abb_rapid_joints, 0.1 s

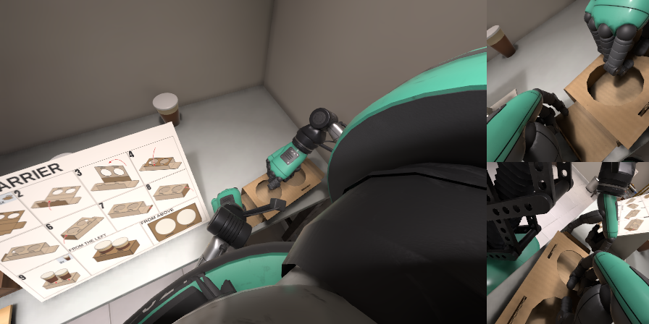R joints -27 29 23 117 74 -95 -91, 239 -313 49, 1 1 -100, 1 100 1, 4, tips 18 32 106, 18 59 108, 7 44 69, -10 41 61, -22 40 55. L joints 6 3 -68 104 -15 -75 55, 242 -169 26, -13 -15 -98, -95 31 7, 47, tips 10 -4 123, 17 -88 124, 6 -43 75, -10 -40 66, -21 -39 59. Torso joints 329. Base. Head -36 54. Camera 78 -42 593, 44 -35 -83, -59 -81 3
T_ROB_R: MoveAbsJ [-27.1,29.2,22.9,116.5,73.6,-95.3,-91.0], vmax, fine, tool0;
T_ROB_R: g_MoveTo 4.3;
T_ROB_R: Set_thumb [17.6,32.4,106.0];
T_ROB_R: Set_index [18.4,59.3,107.6];
T_ROB_R: Set_middle [6.5,44.0,69.0];
T_ROB_R: Set_ring [-10.0,40.9,61.0];
T_ROB_R: Set_little [-21.6,40.1,55.1];
T_ROB_L: MoveAbsJ [6.1,3.1,-67.7,104.3,-15.3,-74.7,54.5], vmax, fine, tool0;
T_ROB_L: g_MoveTo 46.9;
T_ROB_L: Set_thumb [10.1,-4.0,122.5];
T_ROB_L: Set_index [17.0,-88.4,124.1];
T_ROB_L: Set_middle [6.1,-43.4,74.7];
T_ROB_L: Set_ring [-9.8,-40.3,66.3];
T_ROB_L: Set_little [-20.9,-38.9,59.2];
Set_torso [328.7];
Set_base [0.0,0.0,0.0];
Set_head [-36.0,54.0];

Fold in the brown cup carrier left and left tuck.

T_ROB_R: MoveAbsJ [-27.0,29.1,22.7,116.0,73.5,-95.1,-91.4], vmax, fine, tool0;
T_ROB_R: g_MoveTo 1.1;
T_ROB_R: Set_thumb [17.4,33.8,105.5];
T_ROB_R: Set_index [19.1,55.1,106.0];
T_ROB_R: Set_middle [6.5,44.0,68.7];
T_ROB_R: Set_ring [-10.5,41.3,60.3];
T_ROB_R: Set_little [-21.2,40.0,55.1];
T_ROB_L: MoveAbsJ [6.3,1.8,-66.9,101.9,-14.0,-75.0,54.4], vmax, fine, tool0;
T_ROB_L: g_MoveTo 46.6;
T_ROB_L: Set_thumb [19.2,-5.0,123.3];
T_ROB_L: Set_index [12.0,-89.4,124.1];
T_ROB_L: Set_middle [6.1,-43.5,74.8];
T_ROB_L: Set_ring [-10.1,-40.4,66.0];
T_ROB_L: Set_little [-21.5,-38.9,58.9];
